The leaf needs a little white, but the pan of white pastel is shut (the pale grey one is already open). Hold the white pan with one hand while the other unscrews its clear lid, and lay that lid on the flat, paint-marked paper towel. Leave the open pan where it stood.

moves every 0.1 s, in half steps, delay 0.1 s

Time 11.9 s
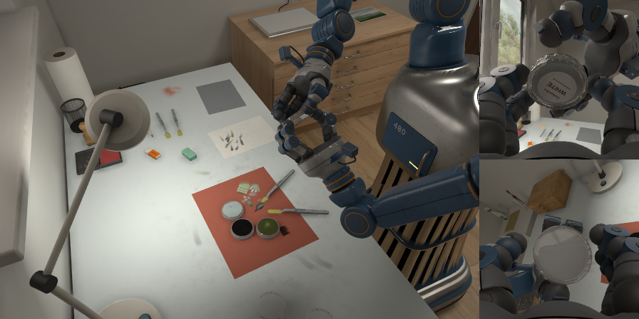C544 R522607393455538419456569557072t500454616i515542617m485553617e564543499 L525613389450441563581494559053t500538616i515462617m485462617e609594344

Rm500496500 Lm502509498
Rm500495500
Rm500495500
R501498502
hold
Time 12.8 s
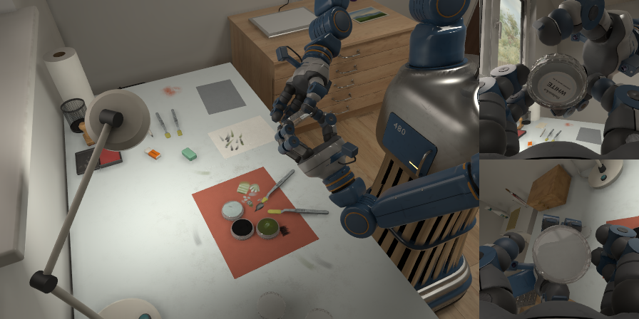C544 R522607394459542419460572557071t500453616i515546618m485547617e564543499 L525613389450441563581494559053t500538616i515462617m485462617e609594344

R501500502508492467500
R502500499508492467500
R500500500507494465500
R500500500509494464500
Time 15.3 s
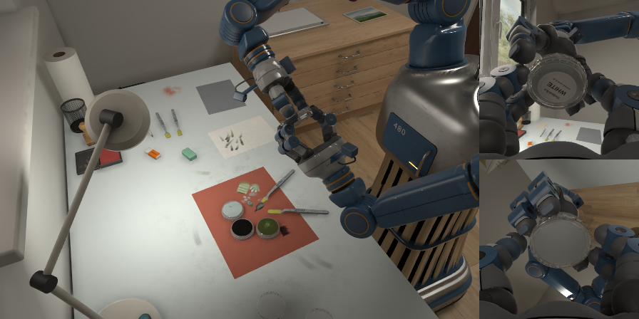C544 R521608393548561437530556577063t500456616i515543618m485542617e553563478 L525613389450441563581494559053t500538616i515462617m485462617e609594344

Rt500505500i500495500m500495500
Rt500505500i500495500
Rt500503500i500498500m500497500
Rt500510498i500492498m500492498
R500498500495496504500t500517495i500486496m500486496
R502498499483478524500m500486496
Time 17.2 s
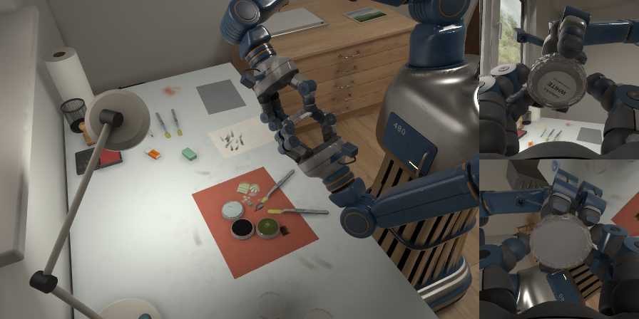C544 R521608394547561436441576529055t500461616i515539617m484538617e551567483 L525613389450441563581494559053t500538616i516463617m485462617e609594344

R502500499499498503500t500499500i500501500m500501500 Lt500491497m502509498
Rt500498500i500502500m501502500
Rt500498500i500502500m501503500
R501498502503506496500t500495500i501505500m501505500 Lt500490498i496509498m502510498
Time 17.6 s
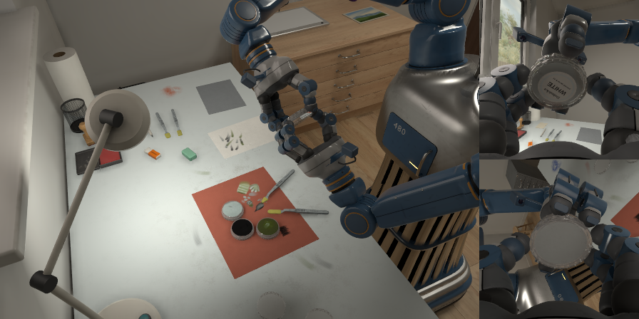C544 R521608394547561436441575528058t500459616i515541617m483540617e551567483 L525613389450441563581494559053t500538615i515462617m485462617e609594344

R500498500520526472500i500504500m501505500 Lt500489498
R500498500539548448500i500502500m501503500 Li497510498m503511498
R499498498547560437500 Lt500488497
R500500500550562433500 Lm503510498
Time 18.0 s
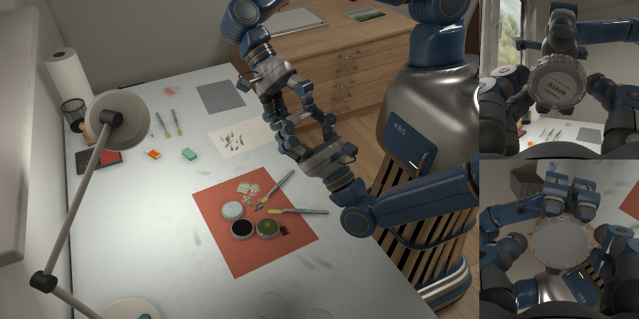C544 R521608394547561436472579555067t500455616i515544617m485544617e552564480 L525613389450441563581494559053t500538616i515463617m484462617e609594344

R500500500546558435500
R500500500540550445500 Lt500490497i497509498m504509498
R500500500523528469500 Li497508498
Lt500490498
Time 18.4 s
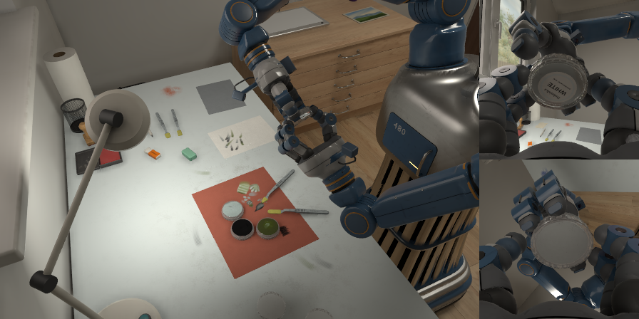C544 R521608393548560437530557577067t500455616i515544617m485544617e553563477 L525613389450441563581494559053t500538616i515462617m484462617e609594344

R501500502502502499500
hold
hold
hold
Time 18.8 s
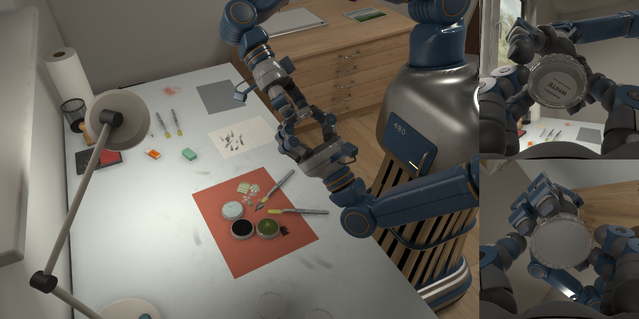C544 R521608393548561437532555577067t500455616i515544617m485544617e553563477 L525613389450441563581494559053t500538616i515463617m484462617e609594344

hold
hold
R503498501
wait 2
Rt500501500m500499500
R500498500498498501500t500505500i500495500m500495500
hold
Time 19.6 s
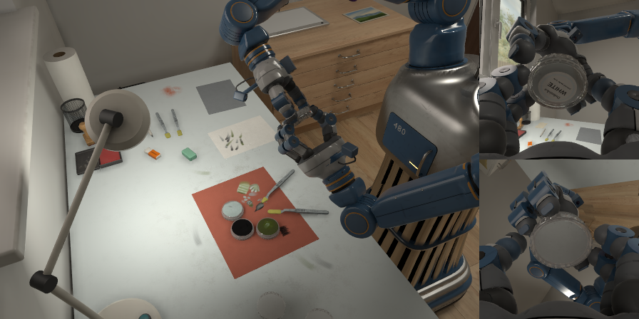C544 R521608394548560437531556577065t500456616i515544617m485543618e553563478 L525613389450441563581494559053t500538616i515463617m484462617e609594344

Rt500505500i500495500m500495500
R503498501501500502500t500505500i500498500m500495500
Rt500506499i500495499m500495499
R500498500495496504500t500514496i500488497m500488497
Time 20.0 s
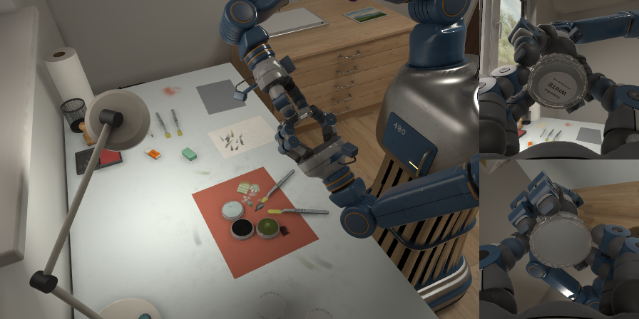C544 R521608394548561437531556577058t500460616i515541617m485540618e553563478 L525613389450441563581494559053t500538616i515463617m484462617e609594344

R500500500482478522500t500520493i500482495m500483495
R501498502467460543500t500518494i500484496m500485496
R503498501457448559500t500516496m502486497
R504498503452440566500t500511497i500488498m503490498e492512520
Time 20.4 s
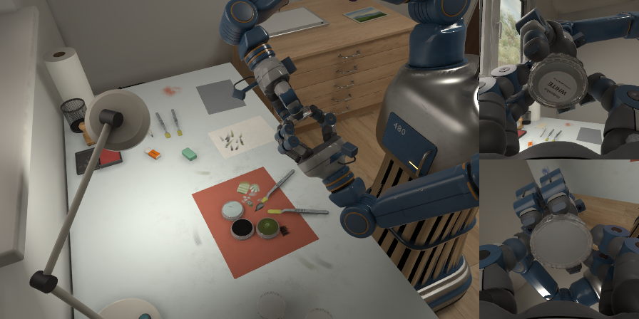C544 R521608393547561436492575566054t500462615i515540617m483538617e553564479 L525613389450441563581494559053t500538616i515463617m485462617e609594344

R502498504450438567500t500511498
R501498502456444560500
R501498502474466537500
hold
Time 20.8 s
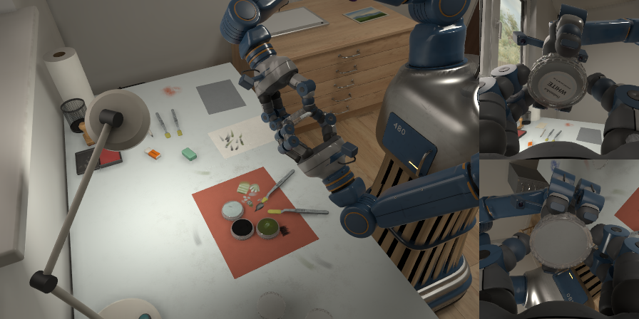C544 R522608394547561436442576530055t500461616i515540617m484538617e551566483 L525613389450441563581494559053t500538616i515463617m485462617e609594344

Ri500489498m502491498
Rt500511497
Rt500508498i500492499m501493499
R500498500498500501500t500503500i500497500m500498500
Rt500499500i500501500m500501500
Rt500499500i500501500m500501500
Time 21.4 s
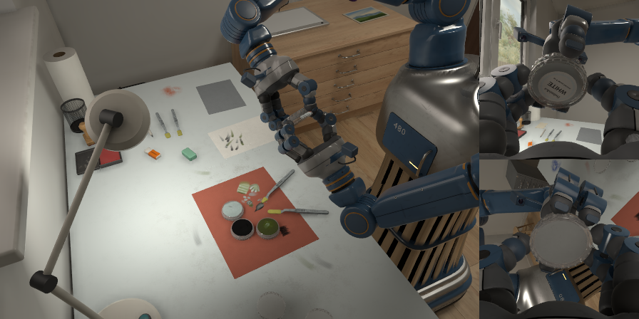C544 R522608394547561436441575529056t500461616i515540617m484538617e551566483 L525613389450441563581494559053t500538616i515463617m485462617e609594344

R500498500498498501500t500498500i500502500m501502500
Rt500498500i500502500m501502500
R502500499503504496500t500495500i500504500m501505500
R503500501521524474500m501505500 Li497507499m502509498
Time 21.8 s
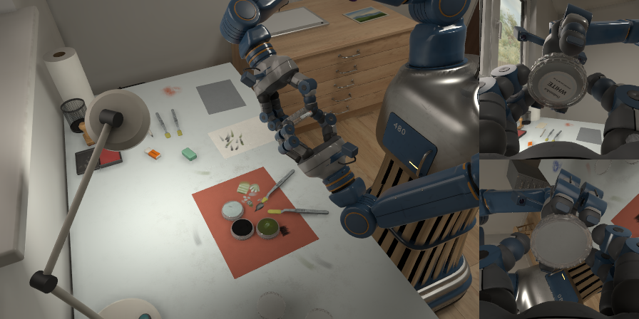C544 R521608394547560436440575528060t500459616i515542617m484541617e551566483 L525613389450441563581494559053t500538616i515463617m485462617e609594344

R500500500538546450500i500502500
R499498498547558437500m500502500
R500500500550560433500
R500500500547558437500
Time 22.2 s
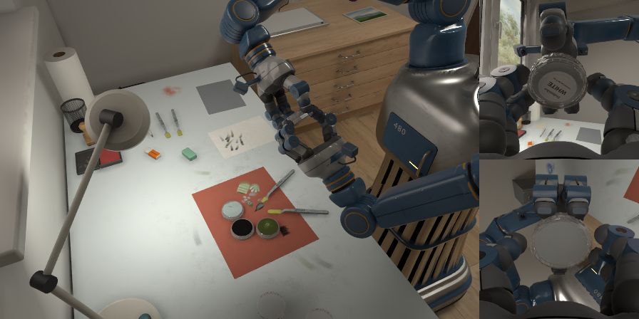C544 R521608394548561437487576563068t500455616i515545617m484545617e553564479 L525613389450441563581494559053t500538616i515462617m485462617e609594344

R500500500542552444500
R500500500525532465500
hold
hold
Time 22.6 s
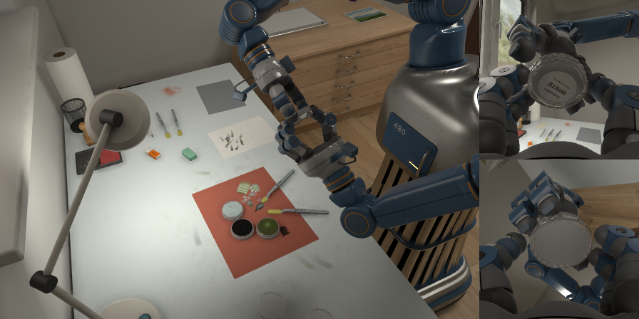C544 R521608394549560437532555577068t500454616i515545617m484545617e553563477 L525613389450441563581494559053t500538616i515462617m485462617e609594344

R503498501
hold
Lt500491498m502508498
Rt500503500i500497500m500497500
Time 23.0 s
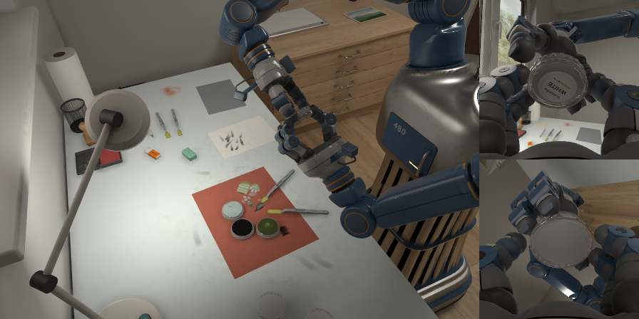C544 R521608394548560437531556577066t500455616i515544617m484544617e553563477 L525613389450441563581494559054t500538616i515462617m485462617e609594344

Rt500505500i500495500m500495500
Rt500505500
Rt500505500i500495500m500495500
R500500500499500503500t500504500i500495500m500495500e496504506
Rt500504499i500497499m500497499
R501498502495496504500t500512497i500490498m501490498
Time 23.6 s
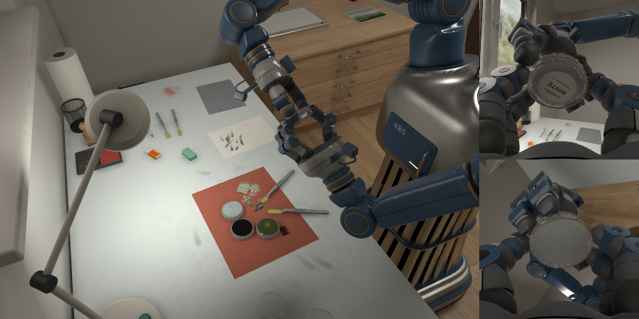C544 R521608394548561437531556577058t500460616i515540618m484540618e553563478 L525613389450441563581494559054t500538616i515462617m485462617e609594344

R503498501484478521500t500520494i500484496m501484496
R503498501469460542500t500518494m501485496
R501498502457448559500t500517495m501486497
R501498502450440567500t500511497i499489498m501490498
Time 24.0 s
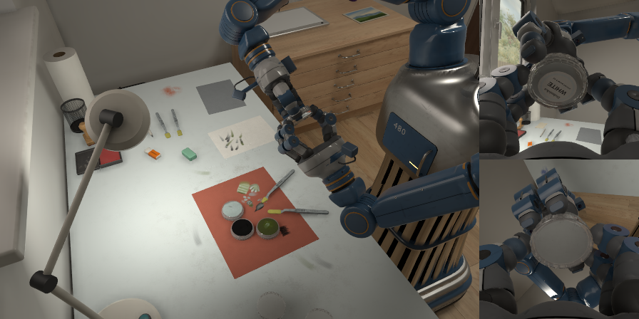C544 R521608394548561437501572570054t500462615i516539617m484539617e552564480 L525613389450441563581494559054t500538616i515462617m485462617e609594344

R502498504450438567500t500510498i499490498m501491498
R502498504456444560500t500509498 Lt500490497i499508498m502509498
R501498502474466537500
Rm502492499
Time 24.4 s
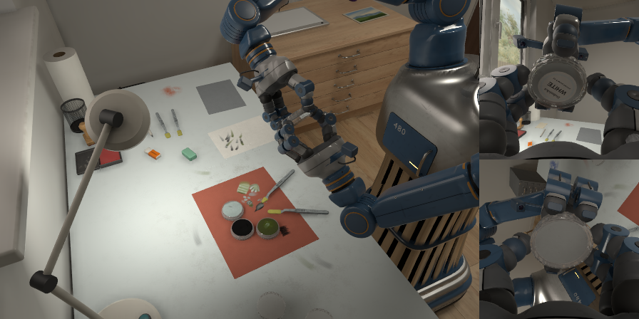C544 R522608394547561436443576531055t500462616i516539617m484539617e551566483 L525613389450441563581494559053t500538616i515462617m485462617e609594344

hold
hold
R500498500498500501500t500505499i499495499m501495499
Rt500499500i500499500m500499500
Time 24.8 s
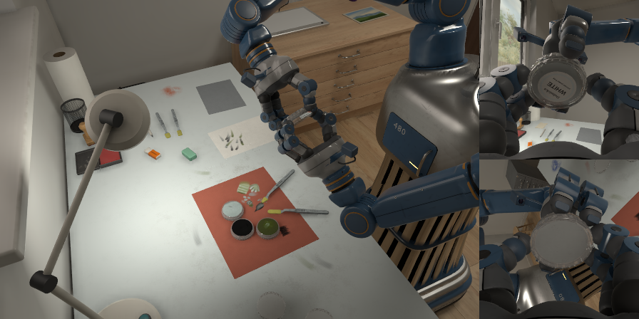C544 R522608394547561436441575529055t500461616i516539617m484539617e551566483 L525613389450441563581494559053t500538615i515462617m485462617e609594344

Ri500501500m500501500 Li498509498
R501496502t500499500i500502500m500502500
Rt500498500i500502500m500502500
R500498500503502496500t500497500i500503500m500503500
R500500500519522475500t500495500i500505500m501505500
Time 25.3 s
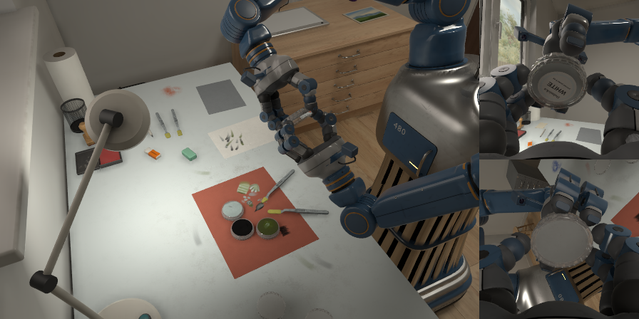C544 R521608394547561436441576529060t500459616i516542617m484541618e551566483 L525613389450441563581494559053t500538615i515462617m485462617e609594344

R502500499538546450500i500503500
R500500500547558437500m501502500
R500500500548562434500e503494487
R500500500547560437500
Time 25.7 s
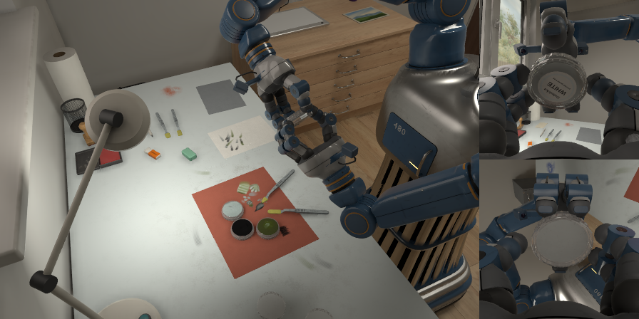C544 R521608394548561436487576563067t500455616i516545617m485545618e552564480 L525613389450441563581494559053t500538615i515462617m485462617e609594344

R500500500542552444500
R500498500525530465500
R500498500510510488500
hold
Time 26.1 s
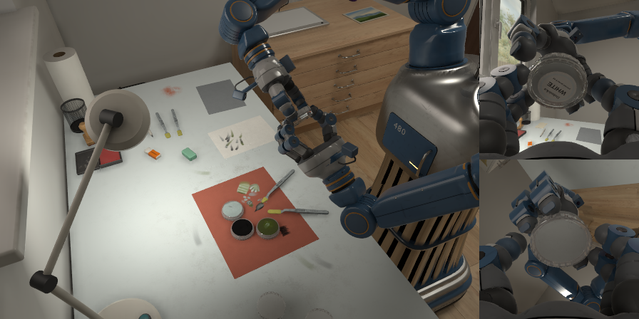C544 R521608394548560437531555577068t500455616i516545617m485545618e553563478 L525613389450441563581494559053t500538615i515462617m485462617e609594344

hold
Rt500503500i500497500m500497500
R503500501498500501500t500505500i500495500m500495500
hold
R501498502498498501500t500505500i500495500m500495500
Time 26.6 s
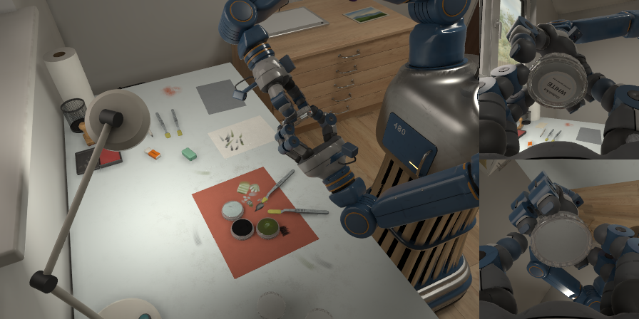C544 R521608394548561437531556577062t500457616i516542617m485542618e553563478 L525613389450441563581494559053t500538615i515462617m485462617e609594344

Rt500504500i500495500m500495500
R502500499498496505500t500506499i500495499m500495499
R502500499485480523500t500514496i500489497m500489497 Li497509498m503510497
R503498501467460543500t500519494i500484496m500485496
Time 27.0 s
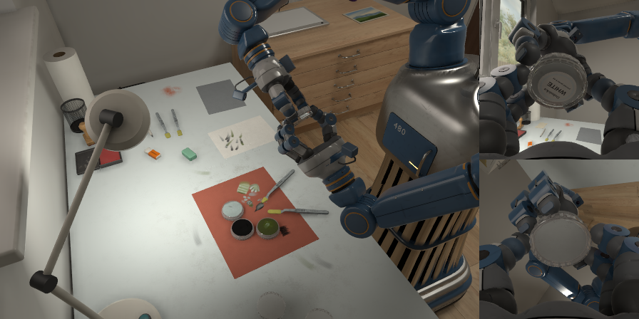C544 R521608394548561437526559577056t500460616i516540617m485539617e553563478 L525613389450441563581494559053t500538615i515462617m485462617e609594344

R501498502457446557500t500516495i499486497m500487497
R501498502452440566500m501487497
R501498502450440567500t500511498i499490498m502490498 Lt500489497
R502498504456444560500t500509499i499491499m502492499e492516520
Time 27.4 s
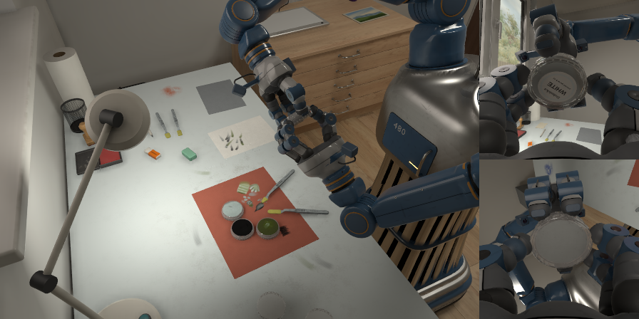C544 R521608394547561436467579552054t500462615i516539617m484538617e552565481 L525613389450441563581494559053t500538615i515463617m485462617e609594344

R500496504474466537500
R496494506491488513500t500509498
hold
Ri499492499m502493499
